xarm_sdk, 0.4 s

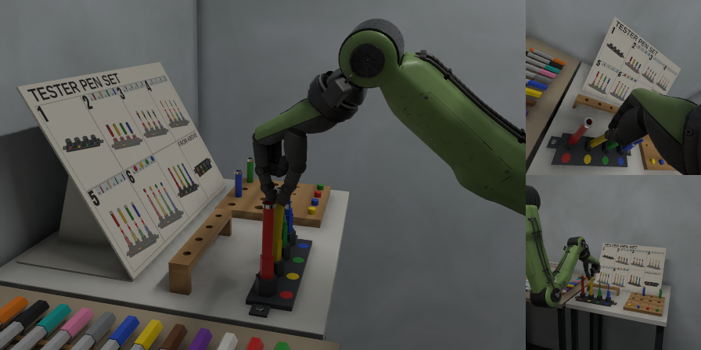R 448 -213 982, 2 0 -100, 97 -23 2, 0, tips 17 39 125, 17 56 126, 7 44 72, -10 41 64. Camera 269 366 1208, 31 -90 -31, -94 -34 3
arm.set_servo_cartesian([448.4, -212.7, 982.1, 178.9, 0.0, 76.4])
arm.set_gripper_position(0)
arm.move_thumb(17.5, 38.5, 124.6)
arm.move_index(16.6, 56.1, 126.2)
arm.move_middle(6.8, 44.4, 72.5)
arm.move_ring(-9.8, 41.5, 64.4)

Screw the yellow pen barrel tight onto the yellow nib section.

arm.set_servo_cartesian([447.3, -215.0, 981.9, 178.9, 0.0, 76.4])
arm.set_gripper_position(76)
arm.move_thumb(11.0, 30.5, 124.7)
arm.move_index(20.4, 63.1, 126.3)
arm.move_ring(-9.8, 41.5, 64.5)
